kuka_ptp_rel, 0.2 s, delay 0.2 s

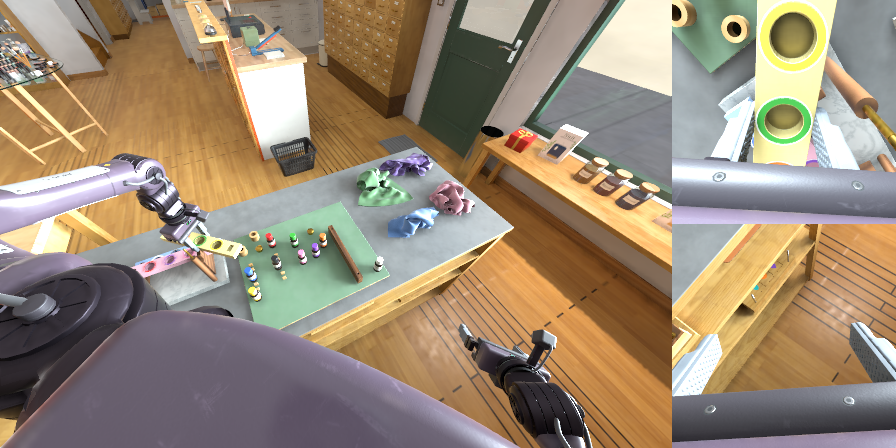R joints -46 19 7 136 -14 -49 28, 370 -259 193, 64 0 -77, 1 -100 0, 110. L joints 80 98 -105 87 -65 3 0, 302 598 183, 1 -1 -100, -99 -17 -1, 46. Torso joints 888. Base. Camera 121 33 791, 56 25 -79, 41 -91 0

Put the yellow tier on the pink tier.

L: PTP_REL {A1 -1.06, A2 2.79, A3 -1.60, A4 -2.74, A5 2.19, A6 2.42, A7 6.92}
L: GRIP(36.4)
